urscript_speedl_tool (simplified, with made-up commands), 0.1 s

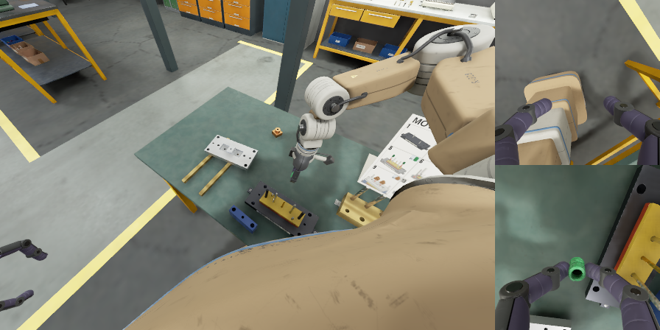R 170 525 312, 0 100 1, -35 1 -94, 13, tips 0 -16 146, 0 14 147. L -492 459 6, 0 100 0, -25 0 97, 58, tips 0 38 145, 0 -37 146. Base. Head -24 56. Camera 631, 0 83 56, 100 0 0

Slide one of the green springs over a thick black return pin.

right: speedl(in_tool([-0.145, 0.168, -0.076, 0.00, 0.00, 0.00]), a=5)
right: rq_move(254)
right: set_thumb([0.000, 0.000, 0.000])
right: set_index([0.000, 0.011, 0.002])
left: speedl(in_tool([0.000, 0.000, 0.000, 0.00, 0.00, 0.00]), a=5)
left: rq_move(137)
left: set_thumb([0.000, 0.000, 0.000])
left: set_index([0.000, 0.000, 0.000])
set_base([0.000, 0.000, 0.00])
set_head([0.00, 0.00])
